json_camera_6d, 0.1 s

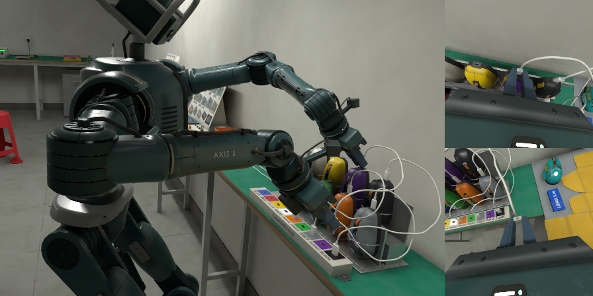R 204 138 759, 60 66 46, 35 30 -89, 15. L 359 35 1040, 61 65 45, 34 29 -89, 11. Base. Camera 1307, 7 -96 -28
{"right": {"position": [0.204, 0.138, 0.759], "rotation": [0.721, -0.690, 0.058, 0.355, 0.297, -0.887], "gripper": 0.015}, "left": {"position": [0.359, 0.035, 1.040], "rotation": [0.713, -0.700, 0.047, 0.345, 0.291, -0.893], "gripper": 0.011}, "base": [0.000, 0.000, 0.000]}

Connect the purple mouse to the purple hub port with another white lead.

{"right": {"position": [0.204, 0.138, 0.759], "rotation": [0.721, -0.691, 0.057, 0.355, 0.297, -0.887], "gripper": 0.000}, "left": {"position": [0.359, 0.034, 1.039], "rotation": [0.712, -0.700, 0.047, 0.345, 0.291, -0.892], "gripper": 0.026}, "base": [0.000, 0.000, 0.000]}
